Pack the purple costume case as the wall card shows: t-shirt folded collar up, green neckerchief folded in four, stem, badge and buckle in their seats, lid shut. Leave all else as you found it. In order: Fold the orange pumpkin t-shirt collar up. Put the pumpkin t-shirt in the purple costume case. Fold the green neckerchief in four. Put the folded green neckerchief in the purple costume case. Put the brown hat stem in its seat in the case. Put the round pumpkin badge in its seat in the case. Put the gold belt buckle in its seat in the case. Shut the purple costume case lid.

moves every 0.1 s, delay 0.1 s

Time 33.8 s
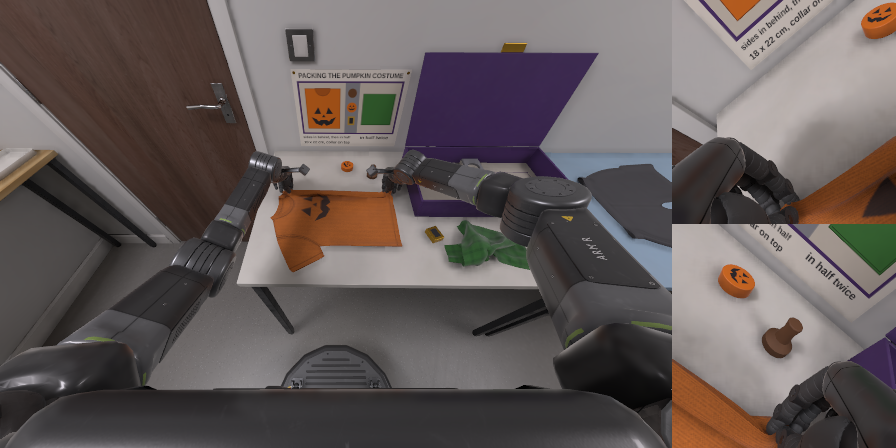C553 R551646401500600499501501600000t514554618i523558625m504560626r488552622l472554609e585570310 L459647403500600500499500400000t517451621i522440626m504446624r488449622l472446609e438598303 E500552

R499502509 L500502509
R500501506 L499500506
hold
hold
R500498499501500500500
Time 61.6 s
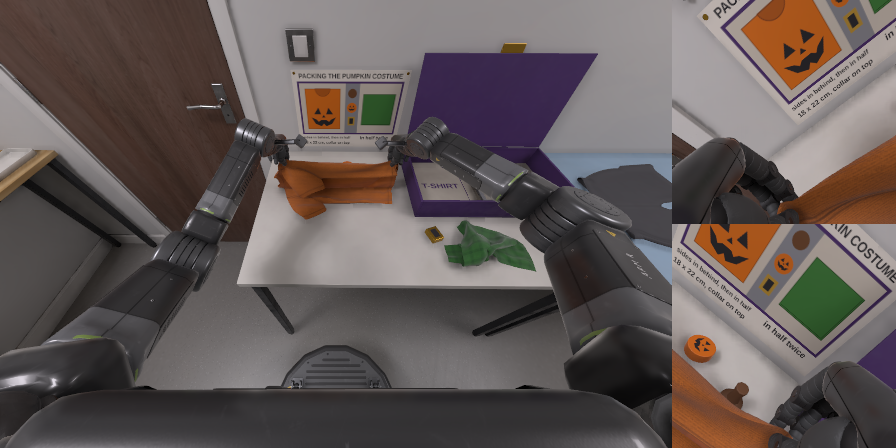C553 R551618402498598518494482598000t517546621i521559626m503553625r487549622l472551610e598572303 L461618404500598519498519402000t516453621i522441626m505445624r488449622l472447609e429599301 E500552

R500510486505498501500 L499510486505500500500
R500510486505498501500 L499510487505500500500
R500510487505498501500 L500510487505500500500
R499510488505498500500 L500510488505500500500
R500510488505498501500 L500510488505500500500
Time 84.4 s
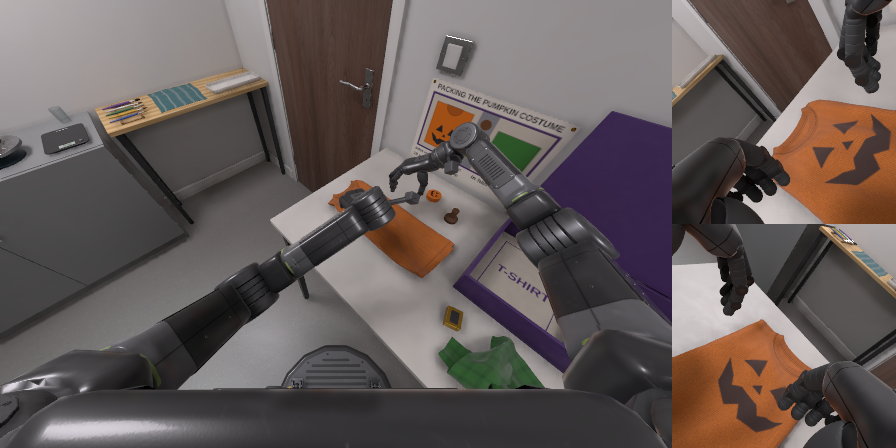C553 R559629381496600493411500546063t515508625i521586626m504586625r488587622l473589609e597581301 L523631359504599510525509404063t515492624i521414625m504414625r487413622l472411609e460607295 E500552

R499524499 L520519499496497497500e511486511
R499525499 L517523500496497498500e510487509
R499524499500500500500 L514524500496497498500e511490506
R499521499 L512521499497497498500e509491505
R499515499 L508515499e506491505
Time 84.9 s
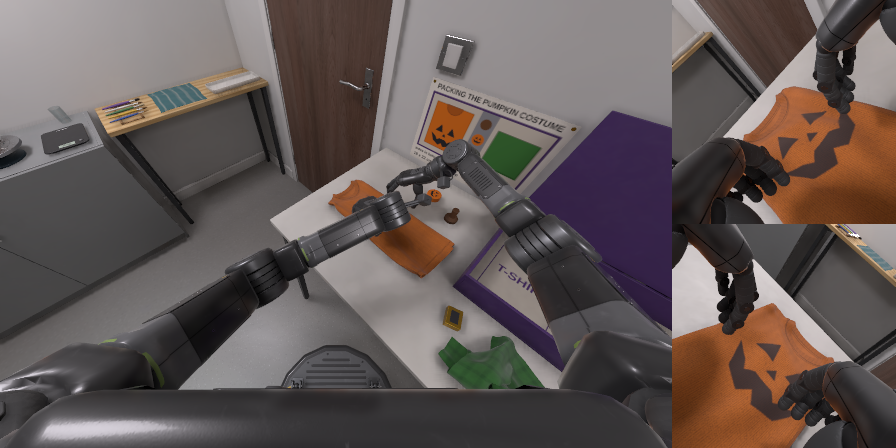C553 R559641381496600492411500546063t515508625i521586626m504586625r488587622l473589609e593585301 L532641358507600504530501405063t515492624i521414625m504414625r487413622l472411609e465601298 E500552

R499508499 L504508499e503494504
hold
hold
hold
hold
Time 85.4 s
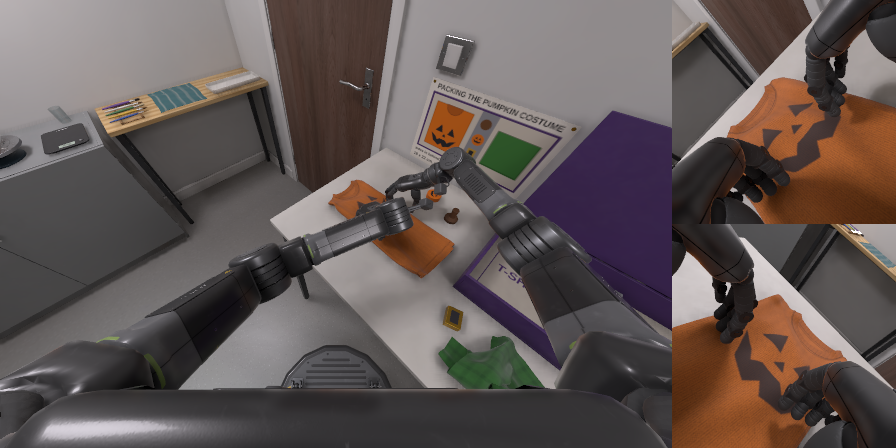C553 R559644381496600492411500546063t515508625i521586626m504586625r488587622l473589609e592586301 L534644358508600503531500405063t515492624i521414625m504414625r487413622l472411609e465600299 E500552

hold
hold
L498499499
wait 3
R498500498 L499500499500498499500
R498501498499501500500 L499501499500497499500l500499500e501496502
R497503498499503501500l500501500 L499502499500496499500e502495504
R497503498499503501500r500499500l500499500 L499503500501495499500i500501500m500501500r500501500l500501500e502495504
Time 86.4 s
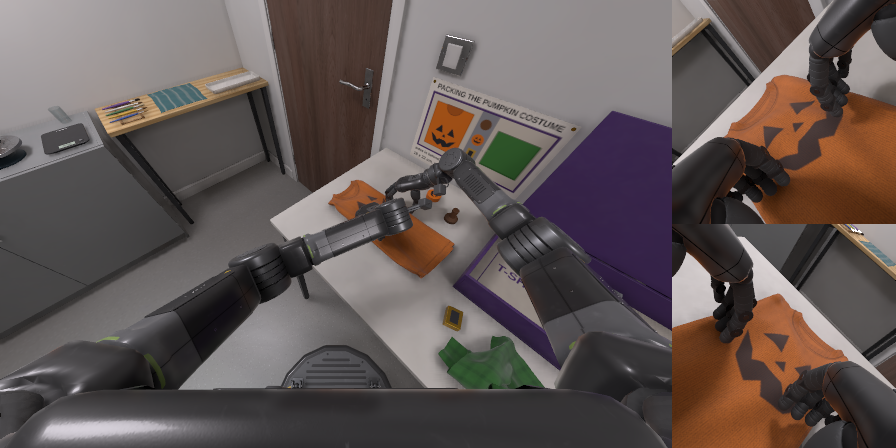C553 R559645381495600492412500548063t515508625i521586626m504586625r488587622l473589609e592586301 L534645358509600503534500406063t515492624i521414625m504414625r487413622l472411609e465599300 E500552

R497504497499503501500t501504500i500498500m500499500 L499504499500494498500
R497503497499503500500t500501500i500499500l500501500 L500503499500494498500e504496502
R497503497499503500500l500501500 L500503499500495498500l500499500
R497502498499502500500t500498500 L499502500501496499500l500499500e502494503
Rl499502499
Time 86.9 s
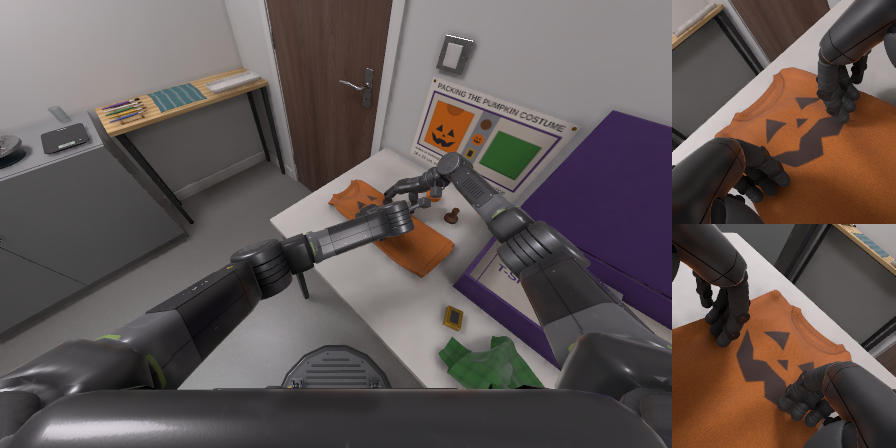C553 R558647380494599490415500552061t515509625i521585626m504585625r488586622l473586610e592587300 L534647358511599505543499409063t515492624i521415625m504415625r487414622l473415610e466598301 E500552

Ll500498499
Rl499501499 L499499499
Rl500501500
Rl500501500 Ll500499500
R500499499 L499500499l500499500
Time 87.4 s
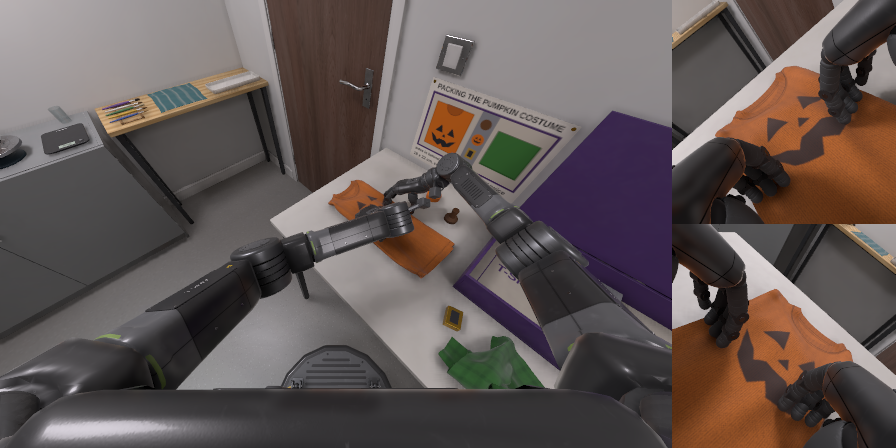C553 R557648380494599490415500552062t515508625i521585626m504585625r488586622l473585610e592587300 L534647359511599505543500410063t515492624i521415625m504415625r487414622l474416611e466597301 E500552

R499501499l500502499 L500501499
R499502498 L500503499l499498499
R499503498 L500503499
R499503498l500501500 L499503499
R499503499l500501500 L499503499l500499500
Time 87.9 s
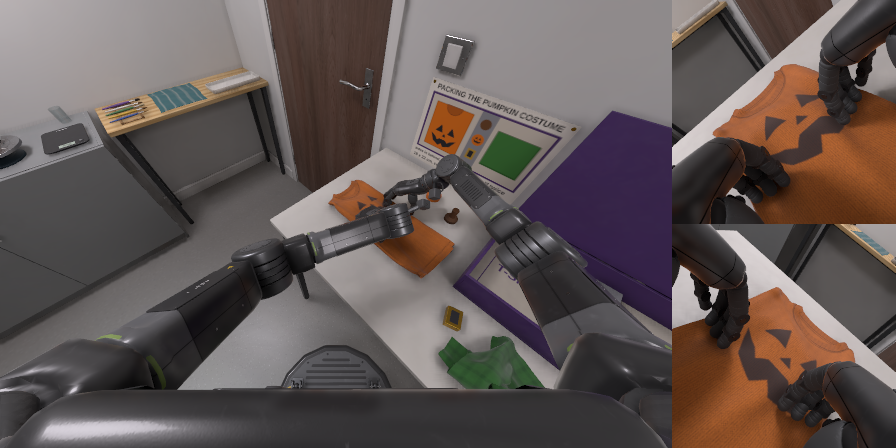C553 R558649380494599490415500552062t515508625i521585626m504585625r488586622l474584611e592588300 L534649359511599505543500410063t515492624i521415625m504415625r487414622l474417611e467598301 E500552

R499503499 L499504500l500499500
R499502498m501501500l499502499 L500504500
R499502498 L500503499l500498499
Lm501499501
R499503499r499501500l500501500 L499503499t500499500
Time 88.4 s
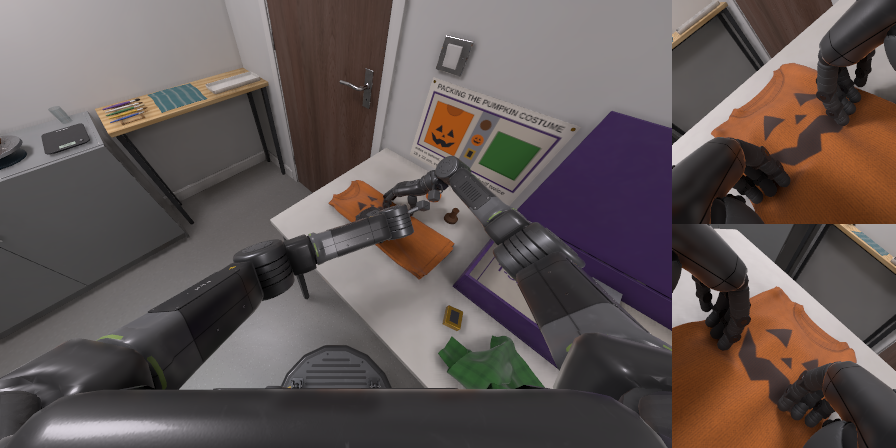C553 R558650381494599490415500552062t515508625i521585626m504585625r488586622l474583611e591588300 L534650359511599506543500410062t515492624i521415625m504415625r488415622l474417611e468598301 E500552

Ri500501500l500501500 Lr500499500l500499500
Ri500499500r500496500l499502498 Lt500495500i500502500m500501500r500504500l498497498
Rt500512499i500494500m500497500r500494500l499498498 Lt501486500i500507500m500503500r500506500l498500498
R499503498499500500500t501523497i499488499m500494500 Lt501479498i499511499m500506500l499501498
Rt502530494i499484498m500491499r500495500l499497500 Lt501482498i500510499m500507500r500505500l499503498
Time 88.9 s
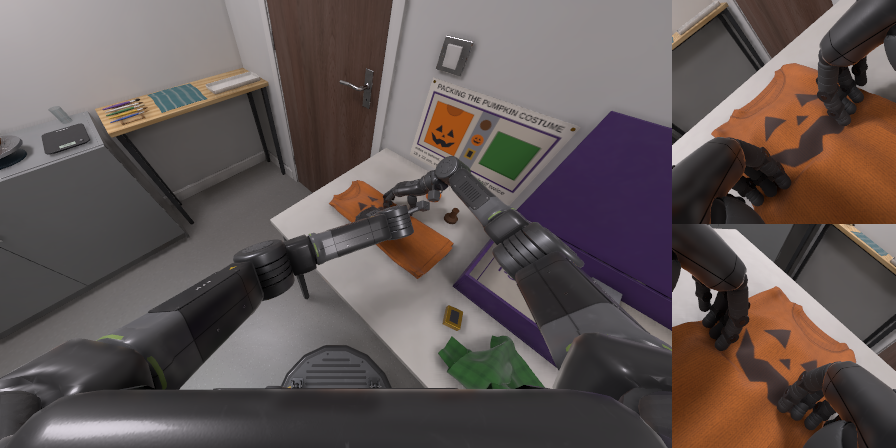C553 R557650381493599490415499552047t516519624i521579625m504583625r487581622l473582609e591588300 L534650359511599506543501410046t516480624i521421625m504417624r488419622l473419610e468598301 E500552

Rt501521495i500487498m500489499r500493500l500494500 Li500507499m500508500r500507500l500505499
R500503498t500506499i500493499m500490500r500491500l500491500 Lt500498500i500504500m500507500r500508500l500507500
Rt499497501i500498500m500495500l500494500 Lt500502500i500502500
Rt499489503i500505501m500500501r500499500l500501500 Lt499507501i500498501m500500501r499500500l500499500
Rt499482504i500510502m500505502r500505500l500507500 Lt499511502i500494501m500497501r500495500l500494500
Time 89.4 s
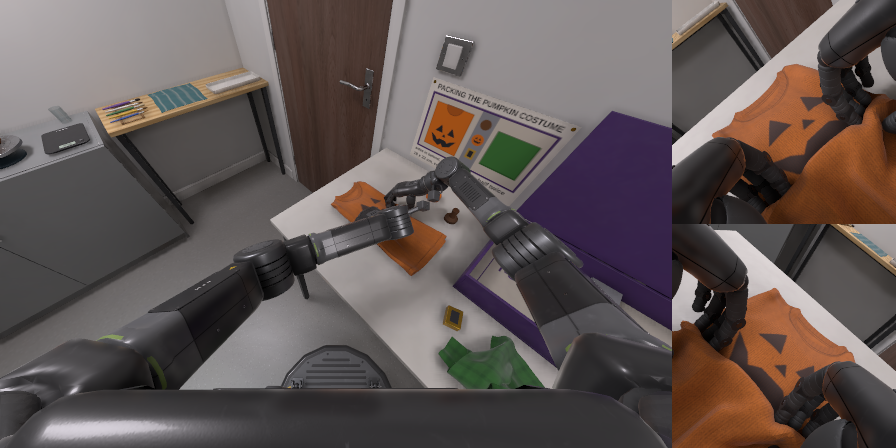C553 R557650381493599490415499552023t516533621i521568624m504573624r487572622l472574609e591589300 L534650359511599506543501410032t516473623i521428625m504425624r488427622l473425609e468598301 E500552

Rt499482503i500511501m500506501r500507500l500507500 Lt499512501i500493500r500494500l500494500
Rt499485502i500509501m499506502r500507500 Lt500510501i500495500m500497501r500494500
Rt499489500i501506500m499505501r500505500 Lt500508500i500497500m500497501
Rt499492500m499505501 Lt500506500i500499500r500497500
Rm500505502r500502500 Lm500497502r500497500
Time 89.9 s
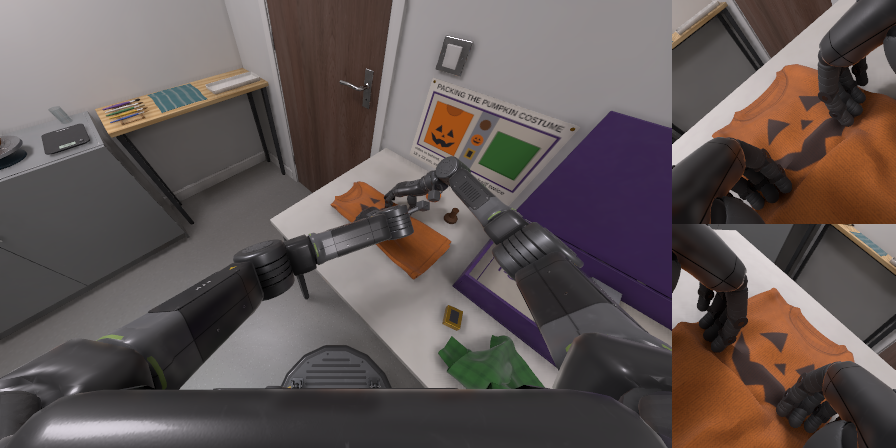C553 R557650381493599490415499552051t515513624i521580625m504577624r487580621l472581609e591588301 L535650359511599506543500410049t515486624i521421625m504422624r488421622l472419609e468598301 E500552

Rt500504500i500499500m500501501r500495500l500496500 L499503499t500496500i500502500m500499501r500504500l500504500
Rt501517498i500493499m500497500r500493500l500495500 Lt501484498i500506499m500502500r500506500l500505500
Rt502529494i499486498m500494499 Lt502474495i500512498m500505499
Rt503533491i499483497m500492499r500496500l500498500 Lt502473494i500513498m500507499r500504500l500503500
Rt502522493i500487498m500491499r500495500l500496500 L499503499i500510499m500507500r500505500l500504500
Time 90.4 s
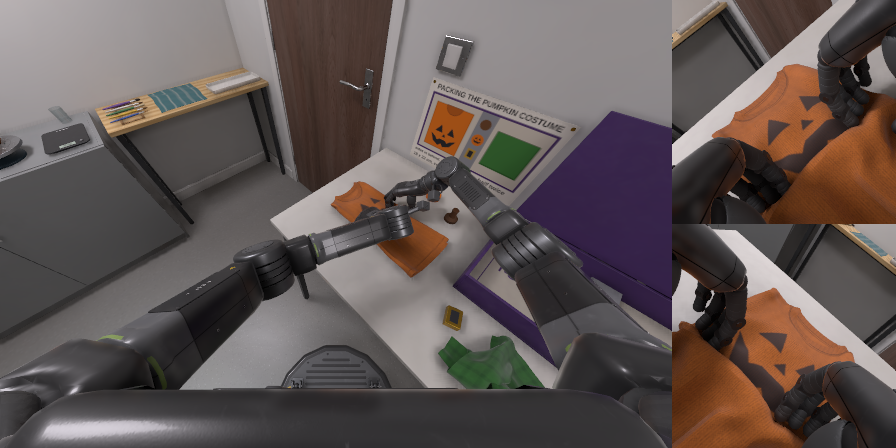C553 R557650381493599490415499552016t517539619i520567623m504573623r488574621l472576609e591589300 L534650359511599506543500410019t517464620i521433623m504426623r488426621l472425609e468598301 E500552

Rt500505500i500495500m500493500r500493500l500493500 Lt500496500i500505500m500506501r500507500l500506500
R501503498t499497502i500498500r500495500l500495500 L500503498t499503502i500501501r500505500
Rt499490504i500502501m500501501r500499500l500499500 Lt498510503i500497501m500500501r499500500l500501500
R500503498t498482505i500507502m500504502r500503500l500504500 Lt498516504i500493501m500497501r500496500l500496500
Rt499482504i500508502m500505502r500504500 Lt499516503i500492501r500496500
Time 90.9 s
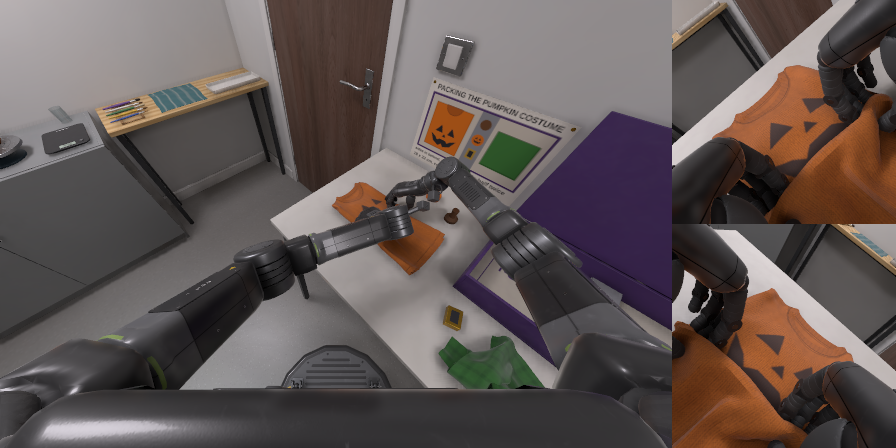C553 R557650381493599490415499552018t516534622i521566624m504568623r488569621l472572609e591589301 L535650360511599506543501410021t516468622i521433625m504430624r488431621l472429609e468598301 E500552

Rt499484502i500507501m500505502r500504501 Lt499513502m500497502r500496500
Rt499488501i500506500m500505502r500504501 Lt499510501i500496501m500497502
Rt499491501i501505500m499505502 Lt499508501m500497502r500497501
Lm500497502
Rt500504500i500499500m500502501r500496500l500496500 Lt500497500i500502500m500499501r500504501l500504500
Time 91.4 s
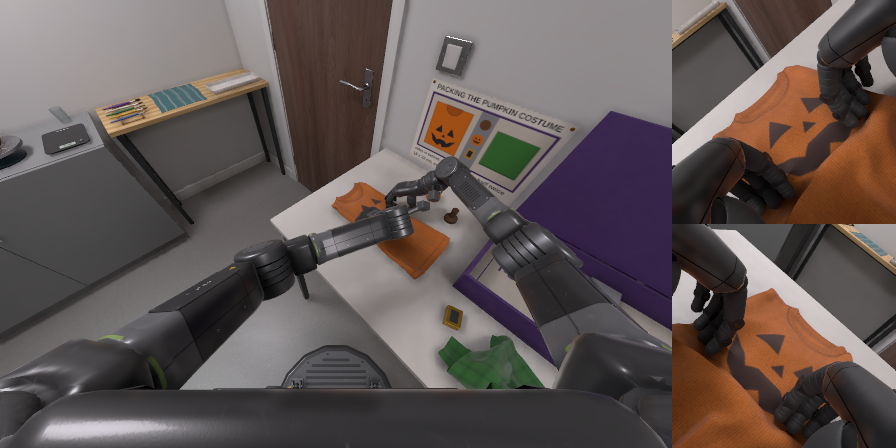C553 R557650381493599490415499552038t515519624i521573625m504571624r488573622l472574609e591589301 L535650360511599506543500410037t515481624i521428626m504429624r488427622l472426609e468598301 E500552

Rt501519497i499492499m500498500r500495500 L499503499t501484497i500508498m500502500r500506500l500505500
Rt503532491i499485497m500494499r500495500 Lt502474493i500513497m500505499
R500503499t503534487i499482495m500491498r500496500l501497500 Lt503474492i499513497m500506499r500504500l500503500
R501503498t502521491i500487496m500491498r500495500l500496500 L499503499t502479493i499511497m500507499r500504500l500503500
Rt501508497i500491498m500494499r500495500l500495500 L499503498t501491497i500507498r500504500l500504500
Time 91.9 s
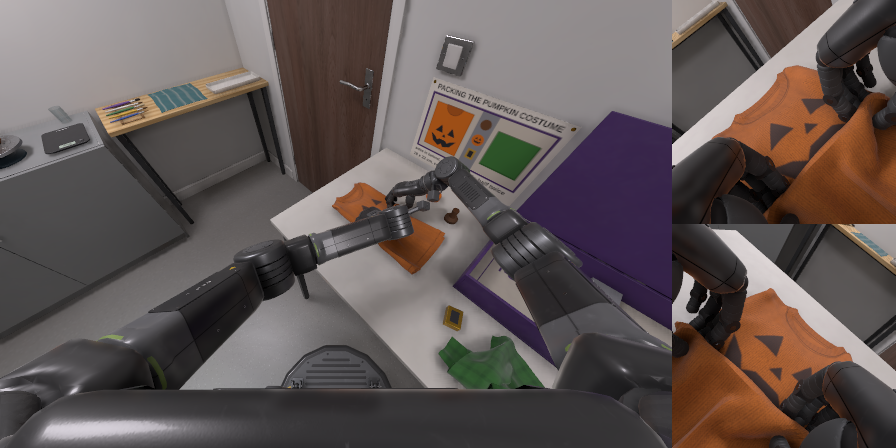C553 R557650381493599490415499552004t516544618i520563623m504564623r488566621l472568609e591589300 L535650359511599506543500410005t516456619i520439623m504434623r488434622l472432609e468598301 E500552

Rt501506498i500492498m500496500r500495500l500496500 Li500508498m500505500r500504500l500504500
Rt500504499i500493498r500496500l500496500 Lt500496499i500507499r500504500l500504500
R501503498t500508498i500491498m500496500r500496500l500497500 Lt501491497i500509498m500505500r500504500
Rt500507498 Lt501491497r500504500l501503500
R501504498t502517492i500486495m500493498r500497500l500498500 L499504498t501485494i499512496m500506499l501503500
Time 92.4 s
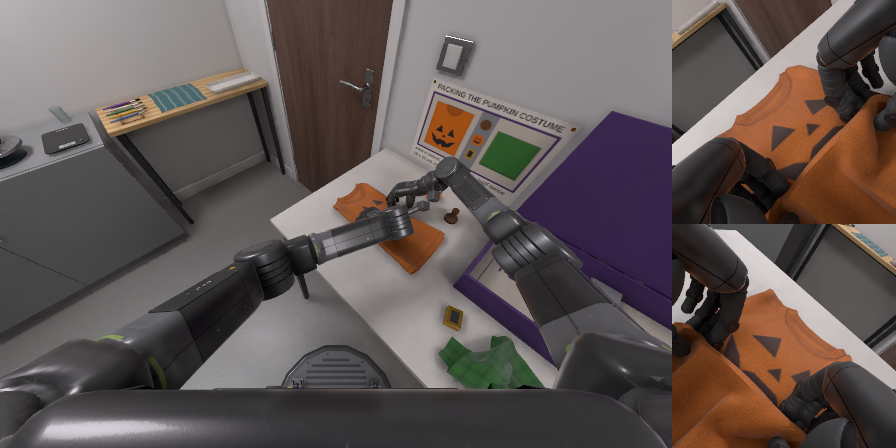C553 R557650381493599490415499552003t517543620i521562624m504562624r488561622l472562609e591589300 L535650359511599506543501410003t517457620i521440624m504438624r488439622l472438609e468598301 E500552

Rt502518492i499485495r500497500l500498500 Lt501486494r500503500
Rt503526486i499480493m501490497 Lt503476487i499518493m500509497l500502500
R501503498t503527484i499479492 L499503498t503476487i499519493r500503500
Rt503529482i499477490m501489496r500497500l500498500 Lt504472483i499522491m501510496l500501500
Ri499476490m500488496r500496500 L499504498t504471482i499523490m501511496l500501500
Rt504529482l501498500 Lt504470482m501511496r500503500l500502500
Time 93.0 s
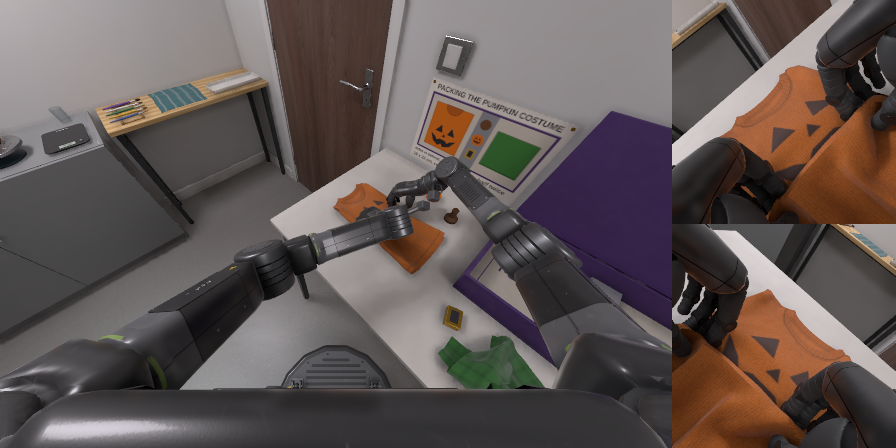C553 R557650381493599490415499552001t516545620i518562625m504560624r488558622l472559609e591589301 L535650360511599506543501410000t517456620i521440625m504440624r488442622l473441609e468598301 E500552

Rt504530482m500488495 Li499524490
Ri499475490m501488495r500497499l500498500 L499503498t502469481i492522490m500511496r500503500l500502500
Lt503469481i494523490m500512496
Rt503531481i496474489m501487495r500497499 Lt505469481i503525489
Ri491476490r500497500l500499500 Li502526489r500502500l500501500
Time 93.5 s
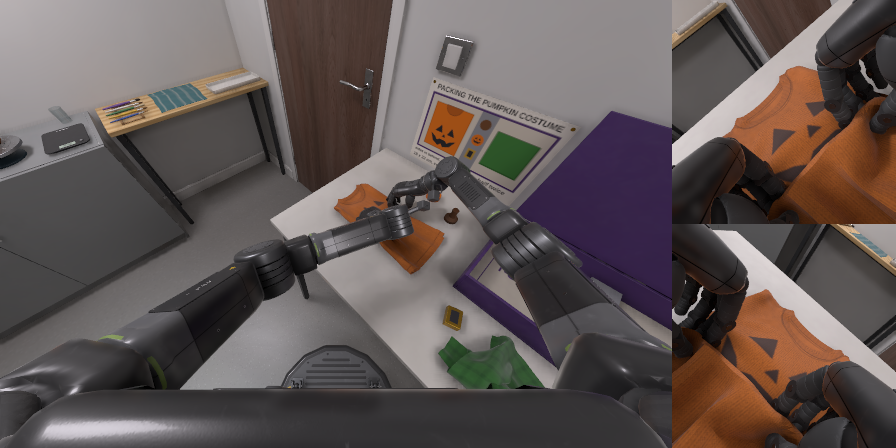C553 R557650381493599490415499552001t520544621i527561626m505559625r488557622l472557609e591589301 L535650360511599506543501410000t519455620i521439625m504443624r488445622l472444609e468598301 E500552

Ri493475489r500497500 Lt503469480m501511495l500502500
Rm500487495l500499500 Lt503468480i500527488
Rt502532480i494474488r500497499 Lr500502500
hold
Rl500499500 L499504498
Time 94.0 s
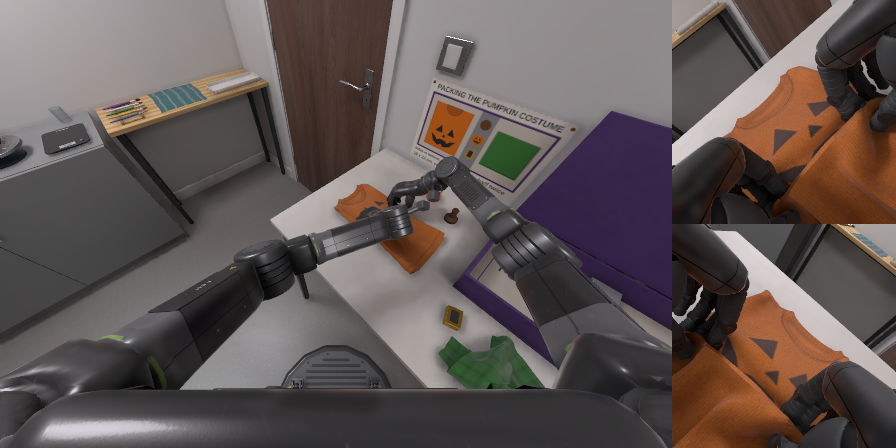C553 R557650381493599490415499552000t519545621i522562626m504558625r487554622l472555609e591589301 L535650360511599506543500410000t518455621i520439626m504443624r488447622l472446609e468598301 E500552

Ri498473488
R501503498t502532480m501487494
R501501498 L499501498
R501498498 L499498498e498497503
R501493498 L499493498e496493506
R500488499r500499500 L498488498e495490508
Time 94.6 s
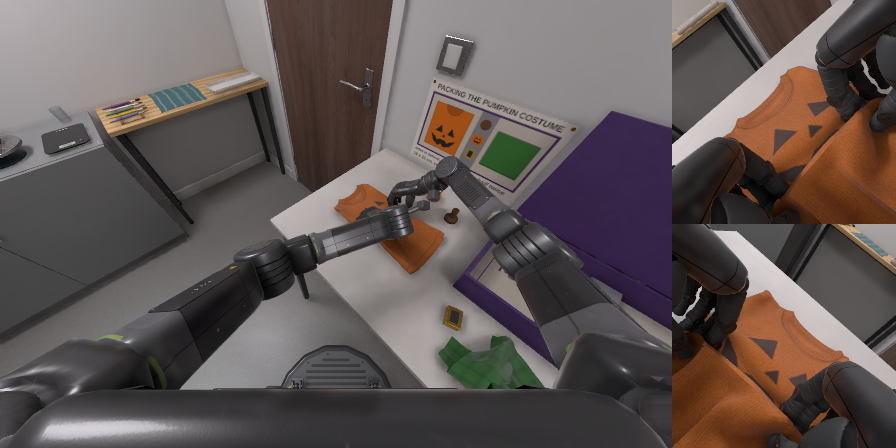C553 R557649380493599490415500552000t519545621i520562626m504557625r487553622l472555609e592588300 L535650359511599505543500410000t518454621i520439626m504443624r488447622l472446609e467597302 E500552

R500483499i500472487 L498483499e495488510
R499481499 L498482499e496485511
R499481499t503532480 L499481499e496483512
R498481499 L499481499e497481512
R499482499 L499482499e497481512
